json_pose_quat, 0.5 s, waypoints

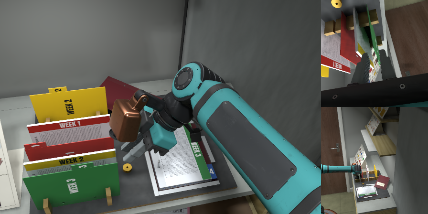R 581 -186 992, 42 48 -77, -75 66 0, 20. Base. Camera 294 137 1572, 38 -59 -71, -81 -58 5
{"arm": {"position": [0.581, -0.186, 0.992], "rotation": [0.311, -0.387, 0.856, 0.142], "gripper": 0.020}, "base": [0.000, 0.000, 0.000]}

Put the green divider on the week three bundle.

{"arm": {"position": [0.604, -0.159, 0.950], "rotation": [0.312, -0.388, 0.855, 0.143]}}
